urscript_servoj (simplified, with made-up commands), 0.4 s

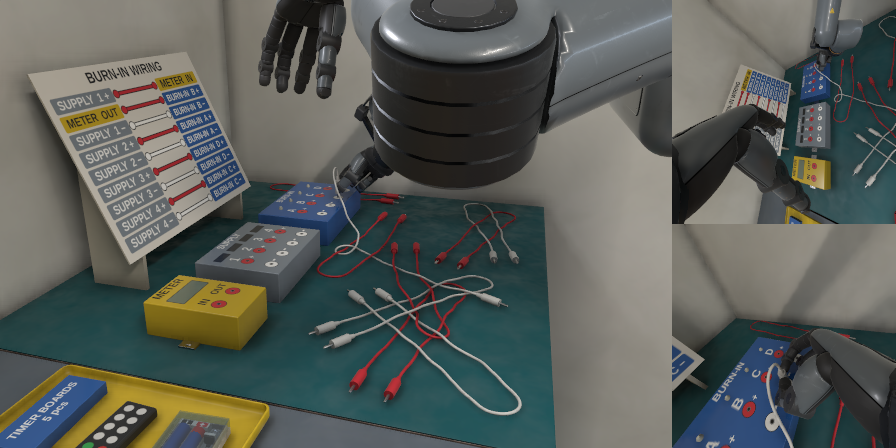R joints 77 72 -112 104 -155 61 8, 575 -353 69, 69 17 -70, 11 -98 -14, 0, tips 17 35 108, 25 57 109, 6 46 63, -14 43 56. L joints 51 57 -35 135 65 -87 21, 489 76 333, 12 18 -98, -62 78 7, 96, tips 17 13 122, 29 -106 123, 6 -107 125, -18 -107 121. Torso joints 704. Base. Camera 252 762 424, 26 -90 -35, -96 -28 0
right: servoj([1.3484, 1.2500, -1.9477, 1.8161, -2.6998, 1.0583, 0.1459])
right: rq_move(255)
right: set_thumb([0.017, 0.035, 0.108])
right: set_index([0.025, 0.057, 0.109])
right: set_middle([0.006, 0.046, 0.063])
right: set_ring([-0.014, 0.043, 0.056])
left: servoj([0.8819, 0.9862, -0.6089, 2.3544, 1.1273, -1.5137, 0.3667])
left: rq_move(0)
left: set_thumb([0.017, 0.013, 0.122])
left: set_index([0.029, -0.106, 0.123])
left: set_middle([0.006, -0.107, 0.125])
left: set_ring([-0.018, -0.107, 0.121])
set_torso([0.704])
set_base([0.000, 0.000, 0.0000])

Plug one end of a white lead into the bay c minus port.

right: servoj([1.3355, 1.2377, -1.9463, 1.8098, -2.7184, 1.0730, 0.1689])
right: rq_move(254)
right: set_thumb([0.022, 0.058, 0.094])
right: set_index([0.023, 0.036, 0.093])
right: set_middle([0.006, 0.045, 0.062])
left: servoj([0.8848, 0.9839, -0.6109, 2.3512, 1.1270, -1.5143, 0.3665])
set_base([0.000, 0.000, 0.0001])
